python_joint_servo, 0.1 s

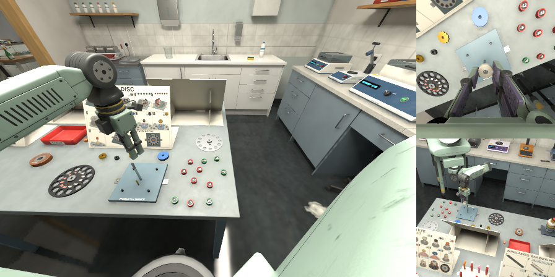R joints -58 115 70 108 60 100 5, 641 -25 165, 1 0 -100, -89 -46 0, 28. Torso joints 613. Base. Head -34 40. Camera 226 -48 492, 63 -43 -64, -56 -83 0
arm.servo_j([-1.008, 1.999, 1.215, 1.889, 1.050, 1.739, 0.086])
arm.gripper.move(0.028)
torso.move(0.613)
base.move(0.000, 0.000, 0.000)
head.move(-0.600, 0.700)

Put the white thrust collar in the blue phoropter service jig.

arm.servo_j([-1.101, 1.973, 1.199, 1.938, 1.059, 1.739, 0.088])
arm.gripper.move(0.001)
